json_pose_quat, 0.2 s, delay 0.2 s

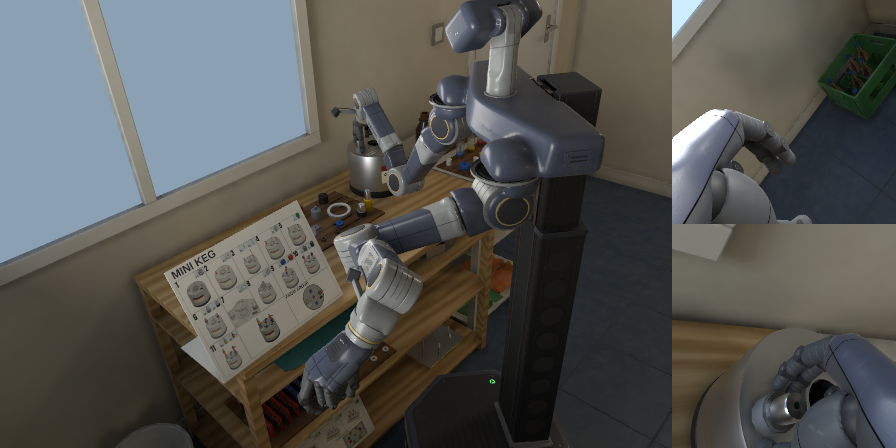R 304 -683 193, -1 1 -100, 6 -100 -1, 42, tips 15 18 125, 24 75 126, 6 76 126, -10 40 64, -22 39 57. L 444 502 258, 0 0 -100, -95 -33 0, 45, tips 15 -17 124, 24 -76 126, 7 -77 125, -10 -40 66, -21 -39 60. Base. Camera 406 1125 979, 1 -85 -52, -100 4 -8
{"right": {"position": [0.304, -0.683, 0.193], "rotation": [0.003, -0.999, -0.032, 0.003], "gripper": 0.042, "thumb": [0.015, 0.018, 0.125], "index": [0.024, 0.075, 0.126], "middle": [0.006, 0.076, 0.126], "ring": [-0.010, 0.040, 0.064], "little": [-0.022, 0.039, 0.057]}, "left": {"position": [0.444, 0.502, 0.258], "rotation": [0.001, 0.814, -0.581, 0.000], "gripper": 0.045, "thumb": [0.015, -0.017, 0.124], "index": [0.024, -0.076, 0.126], "middle": [0.007, -0.077, 0.125], "ring": [-0.010, -0.040, 0.066], "little": [-0.021, -0.039, 0.060]}, "base": [0.000, 0.000, 0.000]}

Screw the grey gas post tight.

{"right": {"position": [0.305, -0.684, 0.193], "rotation": [0.003, -0.887, -0.462, 0.002], "index": [0.023, 0.075, 0.126], "ring": [-0.010, 0.040, 0.066], "little": [-0.022, 0.039, 0.059]}, "left": {"position": [0.445, 0.502, 0.258], "gripper": 0.044, "ring": [-0.010, -0.041, 0.065], "little": [-0.021, -0.040, 0.060]}}
